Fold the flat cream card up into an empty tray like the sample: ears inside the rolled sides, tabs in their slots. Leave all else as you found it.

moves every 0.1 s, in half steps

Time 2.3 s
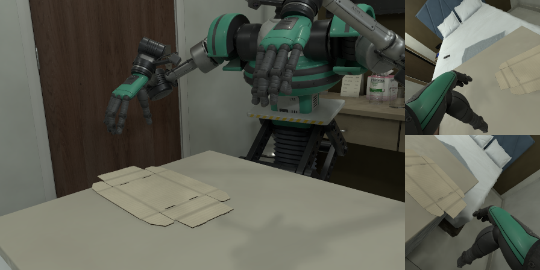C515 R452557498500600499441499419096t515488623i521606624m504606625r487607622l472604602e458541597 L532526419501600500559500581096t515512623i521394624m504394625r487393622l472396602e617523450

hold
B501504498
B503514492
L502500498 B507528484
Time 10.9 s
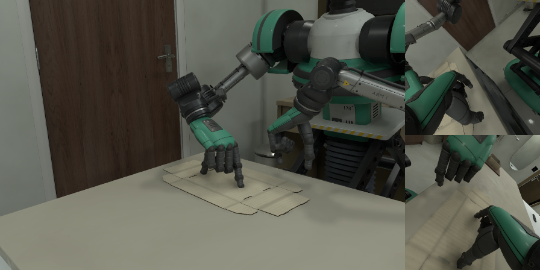C515 R509578451500600498566499425073t515486622i515605624m506543575r490540566l478539560e500552547 L550572456508599491565488425041t514492625i515415625m506457574r490460566l479461559e633544409

R539518511t504506502i504502500
R525518508i503501500
Rt505506502
R505518505
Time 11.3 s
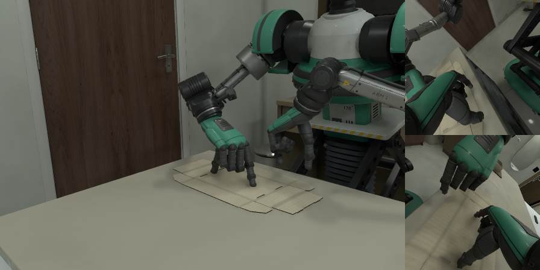C515 R514578452500600499566499425073t514487623i516606624m506543575r490540566l478539560e501553548 L550572456508599491565488425041t514492625i515415625m506457574r490460566l479461559e633544409

hold
Rt505506502
R503506503i502500500
R502486500500500500500t506506502
R498478500t505506502i501499501
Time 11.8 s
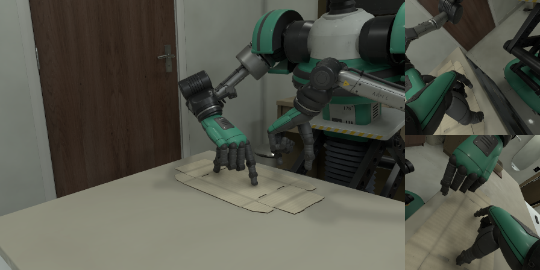C515 R515576452500600499566499425069t519491624i518607623m506543575r490540566l478539560e501553547 L550572455508599491565488425041t514492625i515415625m506457574r490460566l479461559e633544409

R498482500t501502501
Rt497497499i498499500
Rt496495499
hold
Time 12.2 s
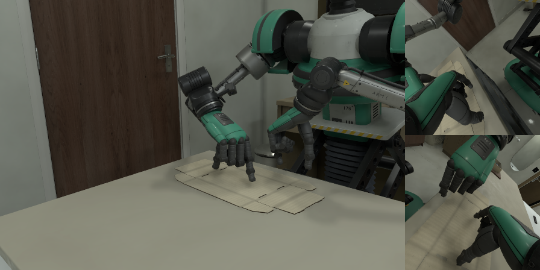C515 R514575452500600499566499425069t516489624i516603625m506543575r490540566l478539560e500552547 L550572455508599491565488425041t514492625i515415625m506457574r490460566l479461559e633544409

Rt498507501i499496501
R497498503497500503500t499514501i499490501 L498500498
R497498505495500505500t499514500i499489500
R496498507495500505500t500510500
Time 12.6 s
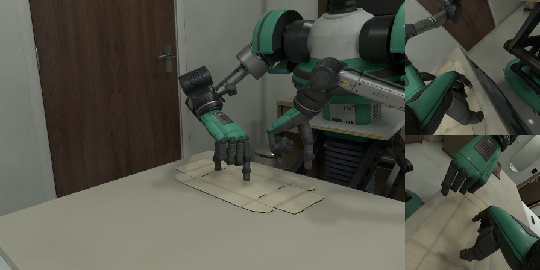C515 R514574452497600496566499425048t515503624i515590627m506543575r490540566l478539560e500552548 L550572455508599491565488425041t514492625i515415625m506457574r490460566l479461559e633544408

R496498507497500505500t500504500i500498498 L500502500
R494498507496500507500t500502500i500503499 L500504500
R494500507494498507500t500514500i501491501m500500498r500500499l501500499
R496500507494498507500t500501500i501498500m500500499r499500500 L500502500
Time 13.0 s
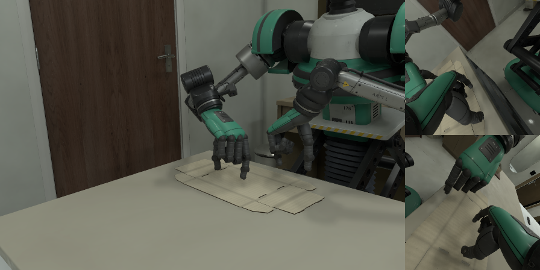C515 R512574454493599493567500425037t515512625i515586626m506543574r490540566l479539560e500552551 L550572455508599491565488425041t514492625i515415625m506457574r490460566l479461559e633544409

R496502507494500507500t500499500i500497500 L500502500
R496502507494500507500t500505499i500494499r500500499 L500504500
R496502507495500505500t500498500i500499500m500500501r501500500
R497500505495500505500t500497500 L502502500
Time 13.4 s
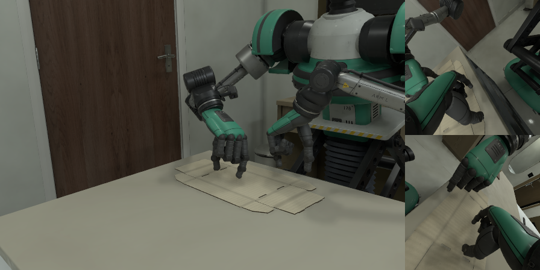C515 R511574455488599489567500425037t515511624i515583626m506543574r490540566l479539559e500552554 L550573455508599491565488425041t514492625i515415625m506457574r490460566l479461559e634544409

R497504503r500500501 L502502500
R498508502
R500514500 L500506500
R500518500 L500514500
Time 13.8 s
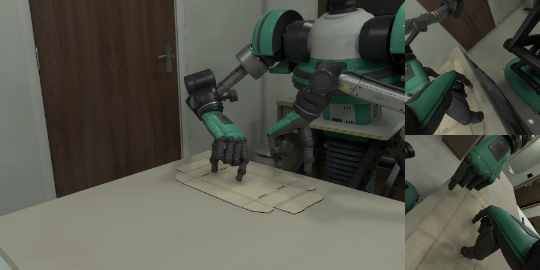C515 R511576455487598488567500425041t515508624i515585626m506543574r490540566l479539559e500553556 L550574455508599491565488425041t514492625i515415625m506457574r490460566l479461559e634544409

R500522500 L500516500
R500528502 L500514500
R498530502i500502500 L498510500
R498532502t501501500
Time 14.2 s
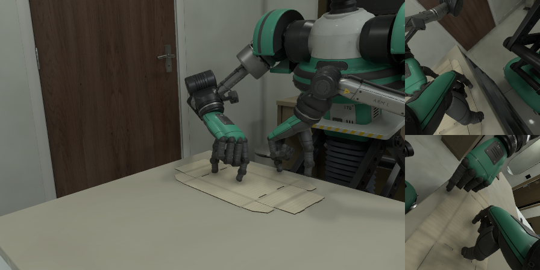C515 R512576455487598487567499425041t514507624i514584625m506543574r490540566l479539559e501553556 L550576456508599491565488425041t514492625i515415625m506457574r490460566l479461559e635545409

hold
Ri501503500
Rt502502500
R498532502t503502501 L497506493
R499536504i502503501 L494506488
R499538506i502504501 L489506483i500499501
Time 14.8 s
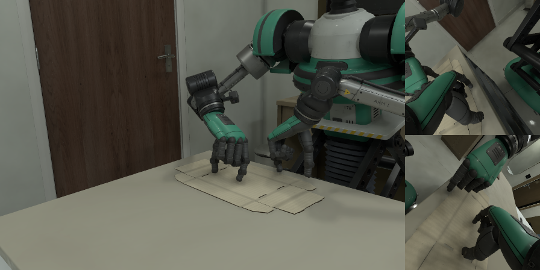C515 R512576455486598486566499425041t513508624i514584625m506543574r490540566l479539559e501553557 L550576455507599491565489425041t515492625i515415625m506457574r490460566l479461559e635545409

R499538506t504502501 L484506480i500499501
R499538504i503504501 L484506482
Rt506501501i504503501 L487508485i498499500
L490508488i498499500
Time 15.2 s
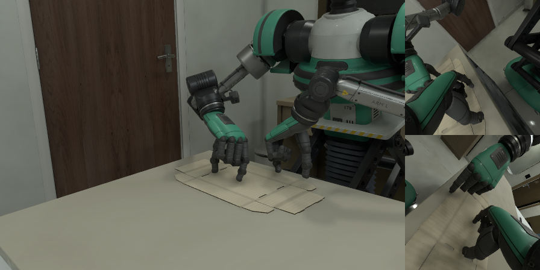C515 R512576456486598486566499425040t512509624i513585625m506543574r490540566l479539559e501553557 L548576454507599492564489424042t515492625i518415626m506457574r490460566l479461559e634545409

Rt507500500 Li497499499
Rt508500500i505503500
L492502490i496499499
Rt508500501 L492490490i495500500
Rt509500501i505503501 L490482488
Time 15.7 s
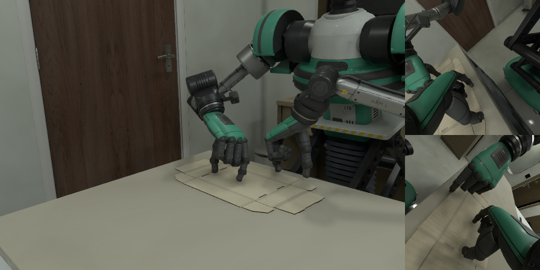C515 R511576456486598486566499425041t513509624i514585625m506543574r490540566l479539559e501553557 L548575453508599492564488424042t515492625i519413626m506457574r490460566l479461559e633545409

L487478487i494501500
L483478486
L481478483i493502499
Rt509499500i505502501 L478480479
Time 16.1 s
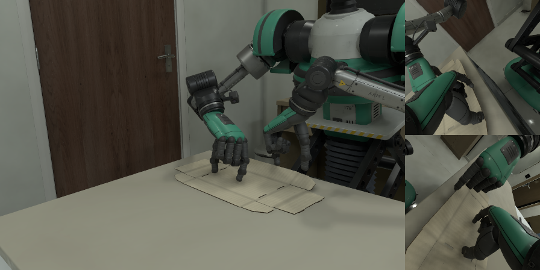C515 R511576456486598486566499425040t514509624i515586625m506543574r490540566l479539559e501553557 L547570452508599492564488424042t515492625i518414626m506457574r490460566l479461559e631544408

L475480474i493501499
Rt510499500 L472486471i492501499
Rt510499501 L468494468i492501499
L469504466i493501499
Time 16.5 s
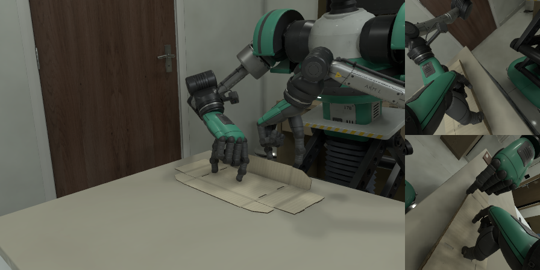C515 R511576455486598486566499425041t514509624i515585625m506543574r490540566l479539559e501553557 L542566449507599492564490424041t514492625i512415625m506457574r490460566l479461559e627542408

L471514467
L474522472
L477526476i497501500
Rt508499500i504503501 L482530482i498502500
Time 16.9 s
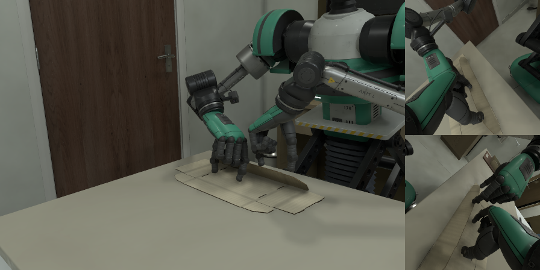C515 R511576455486598486566499425041t515509624i515585625m506543574r490540566l479539559e501553557 L538569444507599492565489425042t515492625i512415625m506457574r490460566l479461559e624543408

L485528486
L488520489i499501500
L492518492
L494518490i499499501
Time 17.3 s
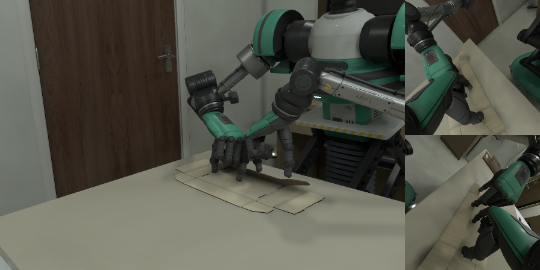C515 R511576455486598486566498425041t514509624i515585626m506543574r490540566l479539559e501553557 L536571443507599492565489425040t515492625i513417625m506457574r490460566l479461559e623543409

Rt507499501 Li500498501
hold
Li500497500
hold
Rt503503500i501498500m500500499r500500499 Li500496500
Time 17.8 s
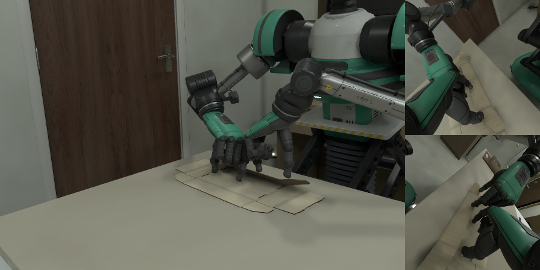C515 R511576455486598486566499425040t514509624i515585626m506543574r490540566l479539559e501553557 L536571443506599492565490425040t514492625i514417625m506457574r490460566l479461559e624543409

Rt502510500i501491500m500500497r500500497l500500498 Li500496500
R500540502t502517499i501484499 L499508496
R492540498t503514499i502487499m500500497r500500497l501500497 L502494498i501495500
R489540495t503510500i502491500m500500497r500500497 L511484505
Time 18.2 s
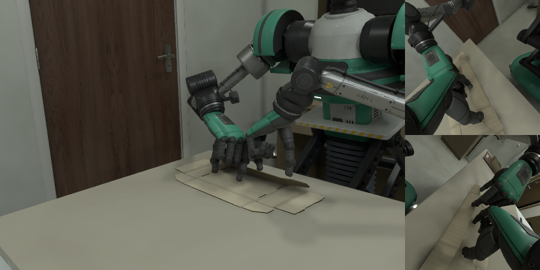C515 R512576455486598487566499425041t513508624i513584625m506543571r490540563l479539556e501553557 L537570443507599491565489425042t514492625i515414625m506457574r490460566l479461559e624543409

R488540497t503508500i502494500m500500497r500500497l501500498 L521480517
Rt502506500i502496500m500500497r500500497l500500498 L539494519498500502500
Rt501505500i501497500m500500497r500501498l500501498 L557516511492500506500i500500501
Rt501504501i501497501m500500499l499501499 L571528487489502512500i500502500
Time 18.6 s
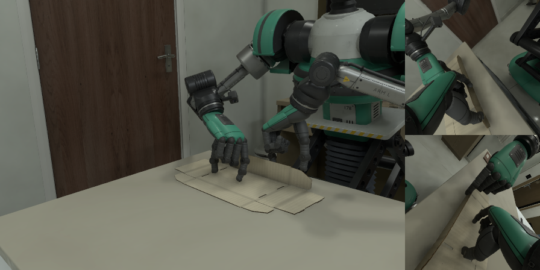C515 R511576455487598487567499426041t514508624i515585625m506543567r491540560l479540554e501553556 L547570446504599487566488426043t515492625i515412626m506457574r490460566l479461559e632542408

Rt501503501i501498501m500500501r499501501l500501501 L575524459487502513500i500503500
Rm500500503r499501502l500500502 L573516440491502512500
Rt501502500m500500503r500500503l500499502 L566512433497502512500e620426506
Rm500500503l500499502 L542510433500502508500
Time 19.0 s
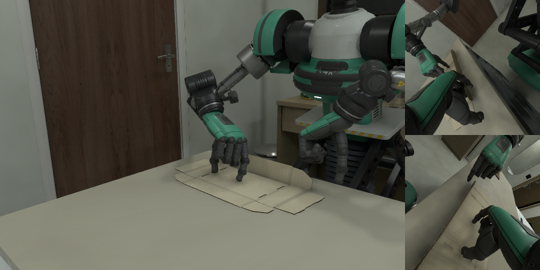C515 R511576455487598487567499426041t514508624i515584625m506543570r490541562l478540556e501553556 L562572434493598482566491425042t515492625i515414625m506457574r490460566l479461559e657532408

Ri500499500r500500502 L504506437
Rl501500501 L471504446
Rm500500501l501500501 L452502459
Rr500500501 L445502473502498498500
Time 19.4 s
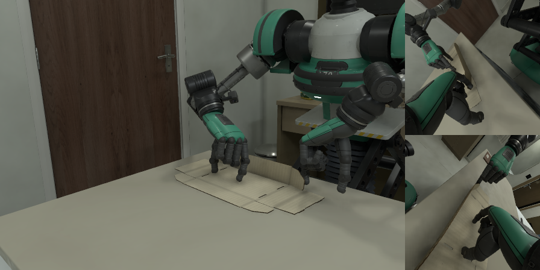C515 R511576455487598487567499426041t514508624i515585624m506543572r490541564l479539557e501553556 L557572425493598482566491425042t515492625i515415626m506457574r490460566l479461559e657532408

Rm500500501l500500501 L441502489506498493500
Rt501502501i501499501 L444502504511498488500
L447500517514498485500
L454502524512498484500
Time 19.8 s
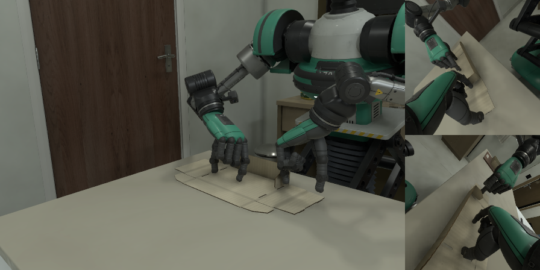C515 R511576455487598487567499426041t514508624i515584625m506543572r490541564l479539558e501553556 L547572427501599490566492425042t515492625i515415626m506457574r490460566l479461559e642539407

Ri500500501 L460508530509500488500
L468512532506500493500
L476514534
L484510527
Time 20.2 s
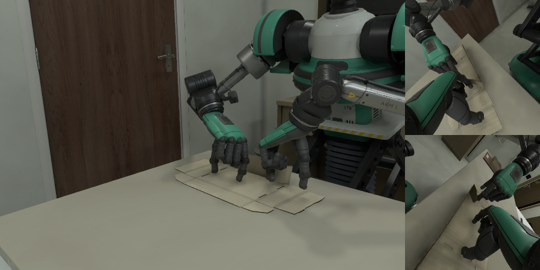C515 R511576455487598487567499426041t514508624i515584625m506543572r490541564l479539558e501553556 L541574435506600493566491425042t515492625i515415626m506457574r490460566l479461559e632542407

hold
L497504487
L503504458
L515504442
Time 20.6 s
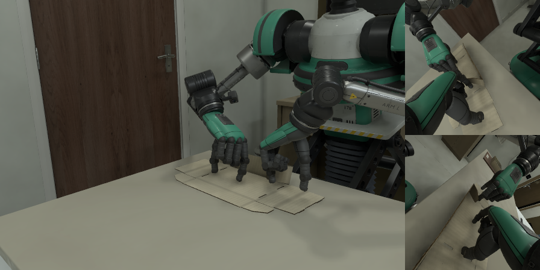C515 R511576455487598487567499426041t514508624i515585625m506543572r490541564l479539558e501553556 L542574431505600493566491425042t515492625i515415626m506457574r490460566l479461559e633542407

L533502442
L545498455
L548494470
L519490471498500498500
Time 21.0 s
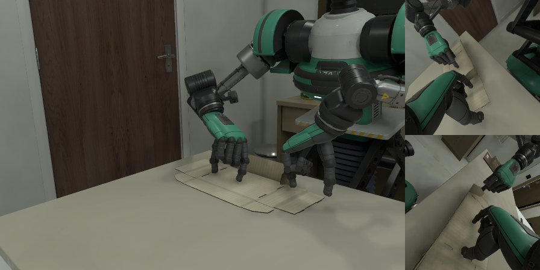C515 R511576455487598487567499426041t514508624i515584625m506543572r490541564l479539558e501553556 L552573423505600493566491425042t515492625i515415626m506457574r490460566l479461559e642538407

L467490456497500495500
L420494447497500493500
L396498452
L386502468
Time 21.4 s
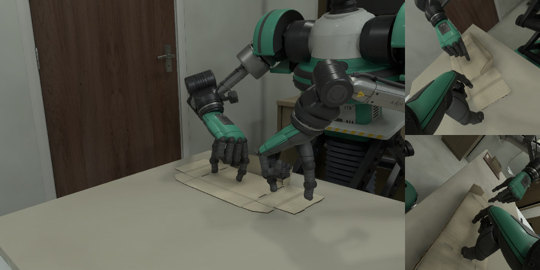C515 R511576455487598487567499426041t514508624i515584625m506543572r490541564l479539558e501553556 L536571414508599491565488425042t515492625i515415626m506457574r490460566l479461559e628539406

L382506486e387490512
L382510504
L390514516
L413520524
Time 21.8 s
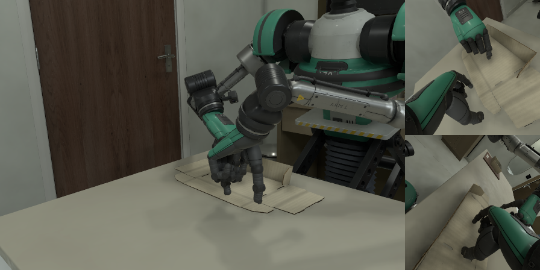C515 R511576455487598487567499426041t514508624i515584625m506543572r490541564l479539558e501553556 L514572416509599491565488425042t515492625i515415626m506457574r490460566l479461559e605537410

L446524521
L476524515
L494520509
L506514510
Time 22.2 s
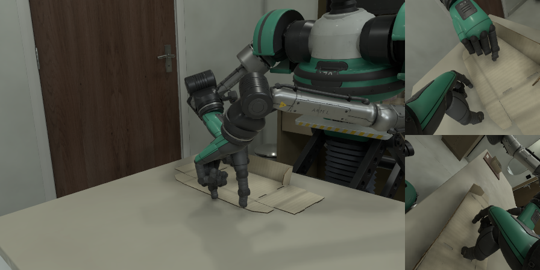C515 R511576455487598487567499426041t514508624i515584625m506543572r490541564l479539558e501553556 L510576419508599491565488425042t515492625i515415625m506457574r490460566l479461559e600538413

L513510513
L513508513
L508506508
hold
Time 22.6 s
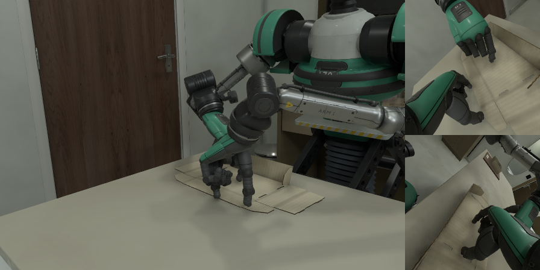C515 R511576455487598487567499426041t515508624i515584625m506543572r490541564l479539558e501553556 L512576421507599490567488427042t515492625i512413625m506457574r490460566l479461559e604539412

Li504501500
hold
L497508503i505502501
L492510498i505503501
L494512499i506503501
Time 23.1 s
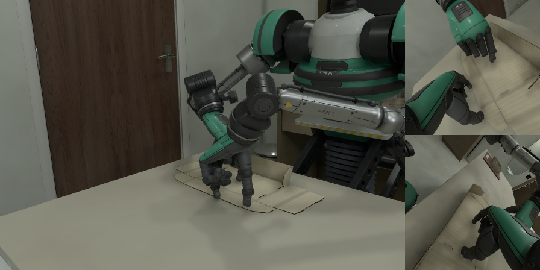C515 R511576455487598487567499426041t514508624i515584625m506543572r490541564l479539558e501553556 L512576421507599491567488427042t515492625i514415625m506457574r490460566l479461559e603539412

L503512505
L508512508
Li505501501
hold
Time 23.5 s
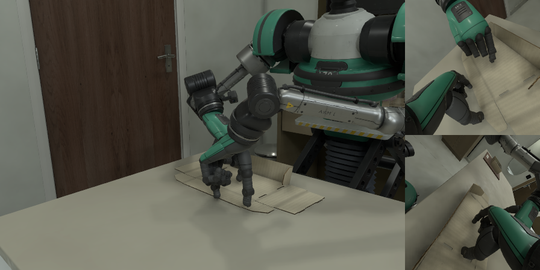C515 R511576455487598487567499426041t515508624i515584625m506543572r490541564l479539558e501553556 L512576421506599490567489427042t515492625i513415625m506457574r490460566l479461559e604539412

Li507502501
hold
L505506507i508502501
L508494510
L510486512i509502501
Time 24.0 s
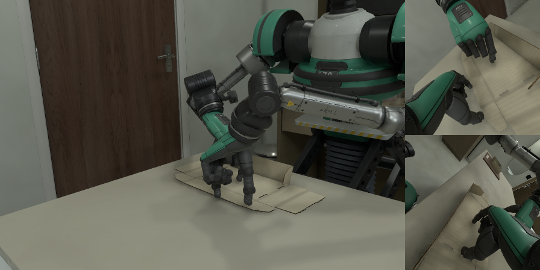C515 R511576455487598487567499426041t515508624i515584625m506543572r490541564l479539558e501553556 L513575421507599490568488427042t514492625i513414625m506457574r490460566l479461559e604539412

L511482515i509503500
L511484515
L511484515i506501500
Rt502505500i501496500 L508482508i497498500
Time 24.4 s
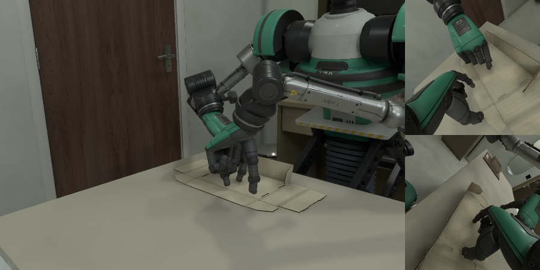C515 R511576455487598486567499426042t513508624i514586625m506543572r490541564l479539558e501553556 L516571424507599490566488426040t514492625i521417626m506457574r490460566l479461559e605539411

Rt502506500i501494500m500500498r500500498l500500498 L512484511i495498500
Rm500500497r500500497 L515488514i495498500
Rt502505501i501495501l500501498 L517494516i497499500
Rt502504501i501496501 L519500517
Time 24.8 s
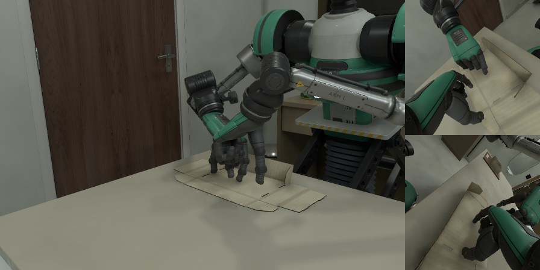C515 R511576455487598487567499426042t513508624i514586625m506543570r490541562l478540556e501553556 L520568427507599490566488426042t515492625i515415626m506457574r490460566l479461559e608539410

Ri501497501 L518506518e522502493
Rt502503501m500500501r500500501l501500501 L519512517
L515518514
Rt502504500i501496500 L512522511
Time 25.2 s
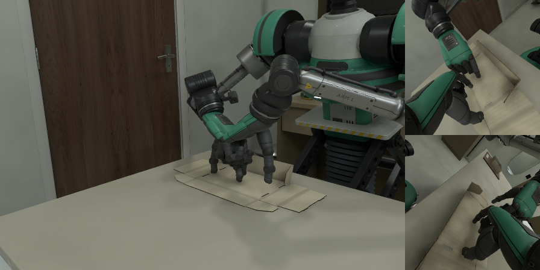C515 R511576455486598487567499426042t513508624i514586625m506543570r490541562l479540557e501553556 L524570431508599491566488425042t515492625i515414626m506457574r490460566l479461559e613540409

Rt503507500i502493500 L508524510
Rt503509500i502492500m500500497r500501498l500500498 L505522505
Rt502507501i501493501r500500497 L502516500
Rt502505501i501495501r500501498 L498510498
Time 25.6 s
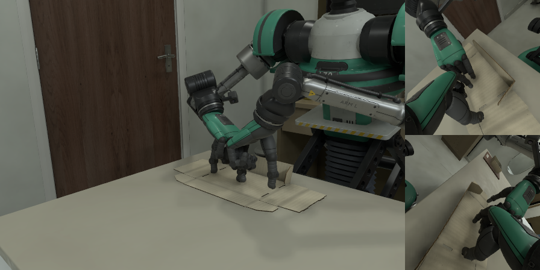C515 R511576455486598487567499425042t513508624i514586625m506543568r490541560l479540555e501553556 L526573433508599491566488425042t515492625i515414626m506457574r490460566l479461559e615542409

Ri501496501
Rt502504500m500500501r500500501l500500501
Rt502505500i501495500 L495504497
Rt502506500i501494500
Rt502505501i501495501l500500499
Ri501496501l501500500
Rt502504501m500500501
Rt502503500i501497500r500500501
Rt502506500i501494500 L493506494
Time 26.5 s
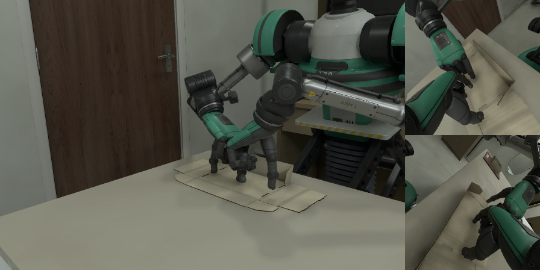C515 R511576455486598487567499425042t513508624i514586625m506543569r490541561l479540555e501553556 L526573433508599491566488425042t515492625i515414626m506457574r490460566l479461559e615542409

Rt503508500i502492500m500501499r499500499l500500499
Rt502506501i501494501m500501498r499500498 L493506494
Rt502505501i501495501
Rt502504501i501496501m500499500
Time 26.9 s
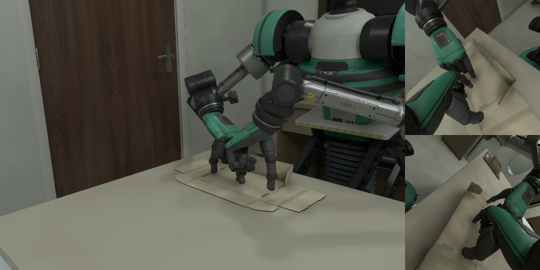C515 R511576455486598487567499425042t513508624i514586625m506544567r490541560l479540555e501553556 L525574433508599491566488425042t515492625i515414626m506457574r490460566l479461559e615542409

Rm500499502r500500501l500500501
Rr500500502 L485496484500498500500
Rt502506500i501495500 L460482460500492500500
Ri501494500m500500499r500501500 L440482439500490498500
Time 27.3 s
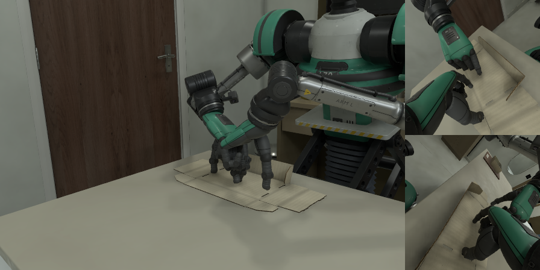C515 R511576455486598487567499425042t513508624i514586625m506543569r490541562l478540556e501553556 L521571428508599491568488428042t515492625i515414626m506457574r490460566l479461559e612540409

Rt503506500r500500499l501500499 L431502433
Rt502505500i501495501 L441524444
Rt502504501i501496501l501500500 L465536465
Rm500500501r500500501 L487536487
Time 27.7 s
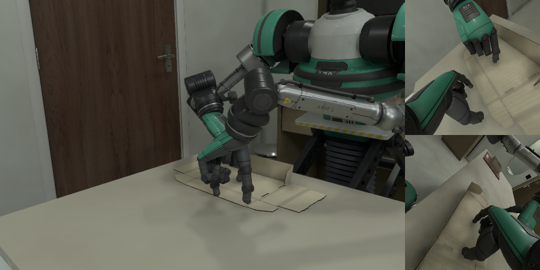C515 R511576455487598487567499426042t513508624i514586625m506543568r490541561l479540555e501553556 L512575419509599491569487429042t515492625i515415626m506457574r490460566l479461559e602538412

Rt502503501i501497501m500500502l500500501 L498528498
Rr500500502l500500502 L505518505
Rm500500502 L513514513500500500500
Rt502506500i501495500 L517514516
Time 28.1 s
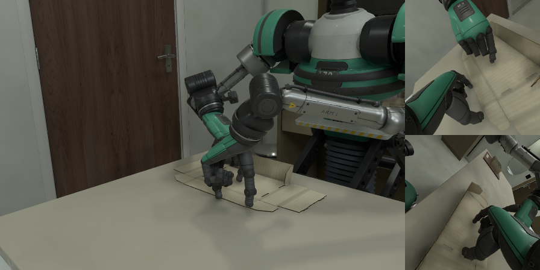C515 R511576455487598487567499425042t512508624i514586625m506543571r490541563l478540557e501553556 L513576421507599491569489429041t515492625i514415625m506457574r490460566l479461559e605539412

Rt503507500i502493500m500500499r500500498l500500499
Rm500500497r500500497l500500498
Rt502506501i501495501 Li504500501
Rt502505501i501496501
Rt502504501i501497501m500500501r500500501 L502508502
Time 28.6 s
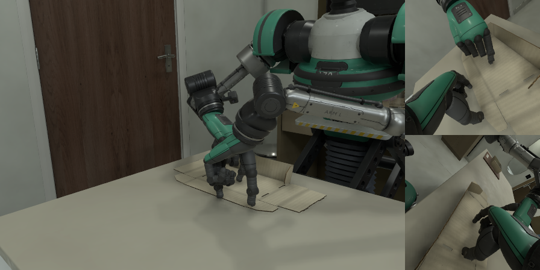C515 R511576455487598487567499425042t513508624i514586625m506543568r490541560l478540555e501553556 L514576421507599491570489429042t515492625i513415625m506457574r490460566l479461559e606540411

Rt502503500l501500501 L503496503i505500500
Rm500500502r500500502 L505486505
Rt502504500i501496500 L506482510i506502500
Ri501497501 L508484512
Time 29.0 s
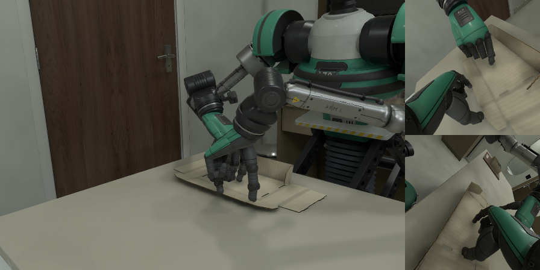C515 R511576455487598486567499426042t513507624i515586625m506543570r490541562l479540556e501553556 L515573421507599491570488430042t515492625i513413625m506457574r490460566l479461559e607539411

Rt502503501l500500501 L511484515i507503501
L515484518
Ri500498501m500500501r500500501 L518486522i507503501
Ri500497500 L523494526i507503501
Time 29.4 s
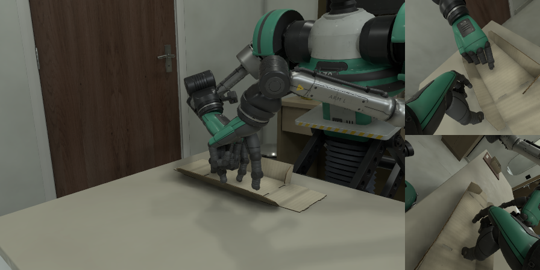C515 R511576455487598486567499426042t513507624i515586625m506543571r490541563l478540557e501553556 L516568423506599491571489430042t515492625i513414625m506457574r490460566l479461559e608538410

Rt502506500i501494500 L525502526i507503501
Rt502509500i501492500m500500498r500500498l500500498 L527510527i507503501e520502494
Rt502507500i501493500m500500497r500500497 L527520525i506502501
Rt502506501i501495501 L524530520
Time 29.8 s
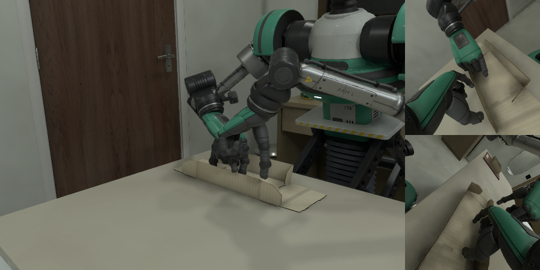C515 R511577455487598486567499426042t512508624i514586625m506543569r490541561l478540555e501553556 L522566429506600492570490429041t514492625i520416625m506457574r490460566l479461559e612539409

Rt503504501i501495501m500501499 L519534515i502501501
Ri501496501l501500500 L514534511i500501501
Rt503503500m500500501r500500501l501500501 L511532507i498502500
Rt503505500i502495500 L507530504i497501500
